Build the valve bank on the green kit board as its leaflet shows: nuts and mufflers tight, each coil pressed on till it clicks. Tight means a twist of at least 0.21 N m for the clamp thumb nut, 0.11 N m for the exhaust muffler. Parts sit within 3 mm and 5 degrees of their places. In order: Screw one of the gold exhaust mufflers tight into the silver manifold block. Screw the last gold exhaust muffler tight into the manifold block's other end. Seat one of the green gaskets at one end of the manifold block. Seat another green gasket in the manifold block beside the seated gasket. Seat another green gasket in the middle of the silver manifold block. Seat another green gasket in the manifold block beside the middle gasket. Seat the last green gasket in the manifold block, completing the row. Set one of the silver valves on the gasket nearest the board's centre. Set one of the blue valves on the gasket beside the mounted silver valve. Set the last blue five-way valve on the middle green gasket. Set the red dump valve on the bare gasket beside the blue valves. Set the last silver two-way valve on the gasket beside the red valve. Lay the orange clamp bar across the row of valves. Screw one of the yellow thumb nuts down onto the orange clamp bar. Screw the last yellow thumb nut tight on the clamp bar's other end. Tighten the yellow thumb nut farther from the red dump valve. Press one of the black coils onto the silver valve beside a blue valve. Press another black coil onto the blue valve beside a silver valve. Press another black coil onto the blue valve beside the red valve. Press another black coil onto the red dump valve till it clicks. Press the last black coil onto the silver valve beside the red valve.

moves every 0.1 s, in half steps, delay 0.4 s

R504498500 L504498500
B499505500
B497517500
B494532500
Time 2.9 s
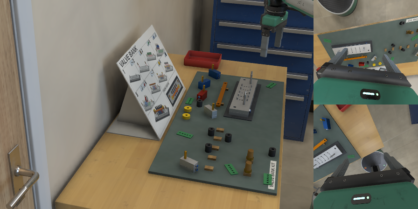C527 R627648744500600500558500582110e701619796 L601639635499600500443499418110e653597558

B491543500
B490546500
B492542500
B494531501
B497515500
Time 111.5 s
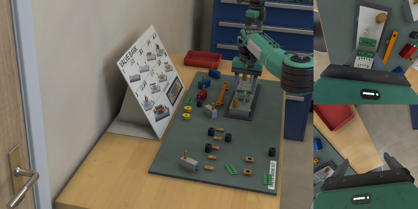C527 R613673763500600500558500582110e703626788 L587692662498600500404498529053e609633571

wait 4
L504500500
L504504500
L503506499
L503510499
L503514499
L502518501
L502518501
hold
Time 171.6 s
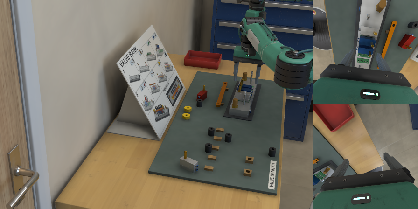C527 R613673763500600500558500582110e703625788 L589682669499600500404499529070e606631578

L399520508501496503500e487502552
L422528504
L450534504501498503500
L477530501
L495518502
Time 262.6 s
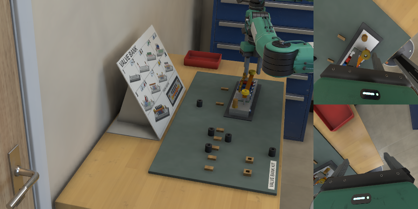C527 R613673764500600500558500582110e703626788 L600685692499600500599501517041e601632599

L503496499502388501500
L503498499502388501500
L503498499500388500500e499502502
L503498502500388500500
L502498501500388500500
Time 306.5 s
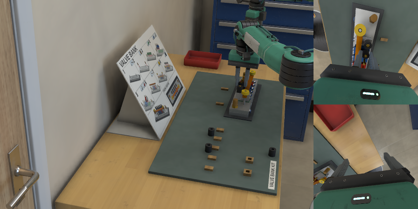C527 R613673763500600500558500582110e703626787 L584685662499600500404499529021e608630573

L498446492
L491422479
L477434455e513480473
L463478427e523490455
L452516405
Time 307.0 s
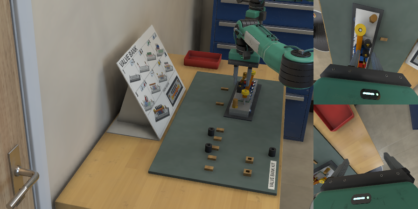C527 R613673763500600500558500582110e703626788 L584683662500600500404500529036e608629573

L449530398
L448532400
L449534403
L449534403
L449532403
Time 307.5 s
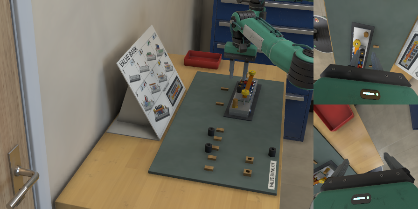C527 R613673763500600500558500582110e703626787 L576674648500600501404500529036e613626562

L449532403e521504471
L451532404e518502476
L456532414e513502484
L467530431
L478524458
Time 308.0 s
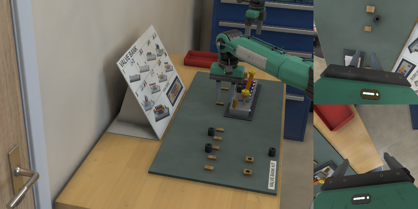C527 R613673764500600500558500582110e703626788 L562684621500600500404500529036e622630549

L492518482
L499510497
hold
hold
hold
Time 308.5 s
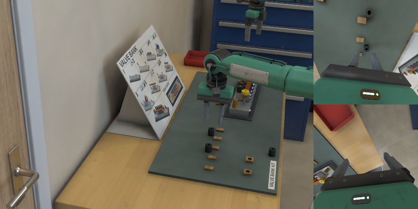C527 R613673763500600500558500582110e703626788 L551692601500600500404500529036e626631545

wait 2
L504504500
L504510500
L504520500
L502528501
L502526501
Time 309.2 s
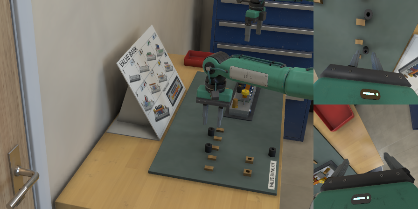C527 R613673764500600500558500582110e703626788 L551694600500600500404500529036e626631545

L502514501
L504504500
L504500500
hold
hold
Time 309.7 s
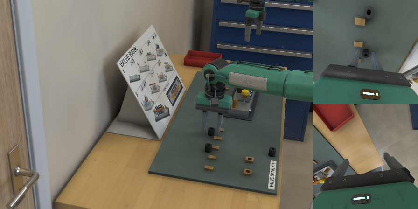C527 R613673764500600500558500582110e703626788 L551700600500600500404500529036e625632545

hold
L502496501500500500464
hold
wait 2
L502494501
L502486501
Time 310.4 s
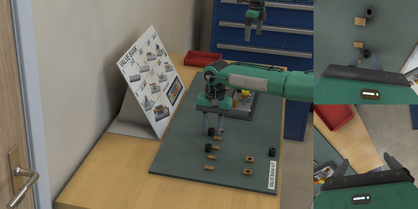C527 R613673764500600500558500582110e703626788 L551701600500600500404500529032e625632545

L503472499
L504456500
L504458500
hold
hold
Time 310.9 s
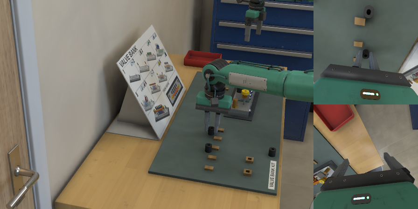C527 R613673764500600500558500582110e703626788 L551699600500600500404500529021e625632545

hold
hold
L510490515
L520480534
L535470565
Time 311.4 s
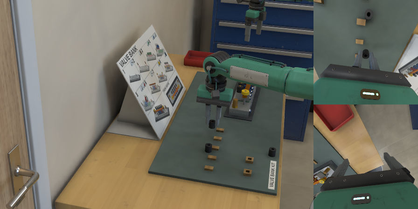C527 R613673764500600500558500582110e703626788 L551693600500600500404500529021e626631545

L547466588
Re494502494 L555462602e473490533
L556462605e471486539
L556460605
L556462605
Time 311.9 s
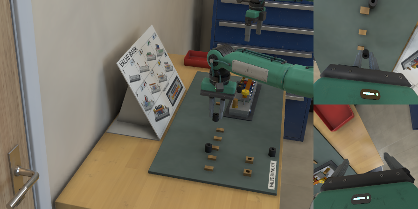C527 R613673763500600500558500582110e703626788 L556690610500600500404500529021e625631546

L556462605
L556462605
L556462605e462484568
L555464602e463480575
L555474599e465484579
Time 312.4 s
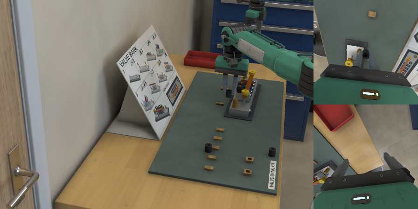C527 R613673764500600500558500582110e703626788 L569681635500600500404500529021e617629556

L551490590
L532514557
L513528521
L503524502
hold
